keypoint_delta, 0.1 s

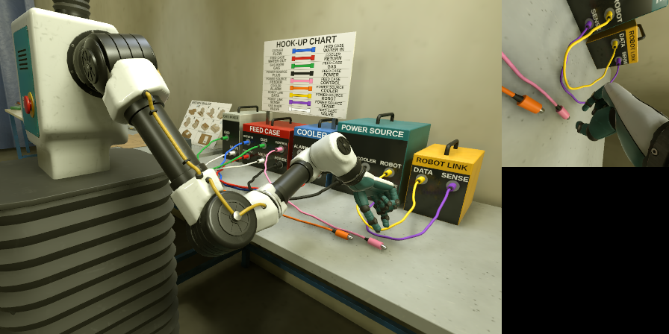R 322 314 621, 32 86 -41, 79 0 61, 12, tips 15 27 124, 15 66 125, 6 44 74, -10 40 66, -21 39 60. Base. Camera 377, 1 28 96, 100 -3 0

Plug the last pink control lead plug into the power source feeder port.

R482528522525476477518476472t500500500i500500500m500500500l500500500 B500500500
